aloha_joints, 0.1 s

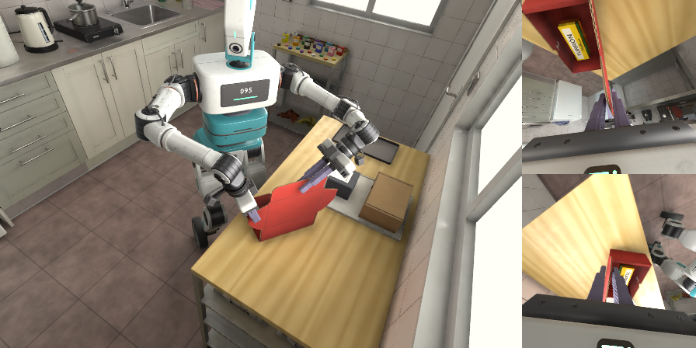R joints 101 30 -99 63 -61 81 -59, 583 -137 178, -2 37 -93, -100 0 2, 16. L joints 82 26 -60 65 -69 80 -53, 584 22 260, 1 -76 -65, 100 0 1, 16. Torso joints 334. Base. Camera 1111 -421 932, -64 35 -69, 41 91 8
[1.433, 0.448, -1.046, 1.127, -1.203, 1.395, -0.927, 0.12, 1.761, 0.517, -1.725, 1.095, -1.063, 1.408, -1.023, 0.13, 0.334, 0.000, 0.000, 0.000]

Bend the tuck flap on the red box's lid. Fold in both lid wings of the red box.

[1.426, 0.467, -1.045, 1.173, -1.222, 1.367, -0.929, 0.10, 1.761, 0.517, -1.725, 1.096, -1.063, 1.408, -1.022, 0.10, 0.334, 0.000, 0.000, 0.000]
